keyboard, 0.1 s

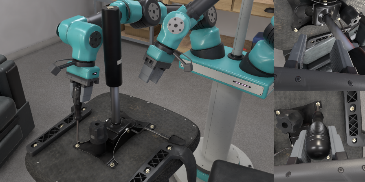R -180 480 744, -16 96 -23, -82 0 58, 33. L 40 447 802, -44 88 -20, -57 -44 -69, 45. Camera 1450, 0 53 85, 100 0 0

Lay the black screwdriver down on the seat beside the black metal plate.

R> a3 r7 w7 k1 e1 j2 x33 L> d7 r2 w18 i2 e3 j1
